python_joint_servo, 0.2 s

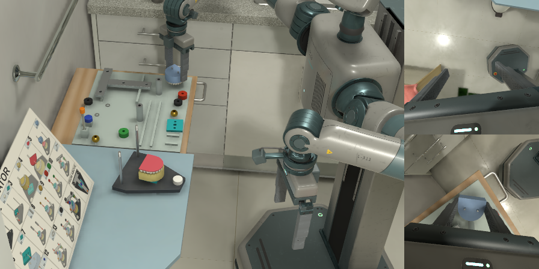R joints 100 76 -104 123 -91 85 17, 457 -424 30, 0 0 -100, -50 87 0, 67. L joints 18 114 1 123 120 -93 31, 355 485 254, 0 0 -100, 0 -100 0, 128. Torso joints 611. Base. Camera 757 1380 1319, -16 -74 -65, -98 19 3
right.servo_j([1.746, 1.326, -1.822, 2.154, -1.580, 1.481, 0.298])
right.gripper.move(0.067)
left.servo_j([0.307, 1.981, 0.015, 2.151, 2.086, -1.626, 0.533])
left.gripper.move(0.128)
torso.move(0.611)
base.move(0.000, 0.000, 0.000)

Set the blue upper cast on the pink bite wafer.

right.servo_j([1.846, 1.272, -1.793, 2.174, -1.481, 1.562, 0.202])
right.gripper.move(0.057)
left.servo_j([0.307, 1.982, 0.015, 2.150, 2.087, -1.626, 0.532])
base.move(0.000, 0.000, 0.001)
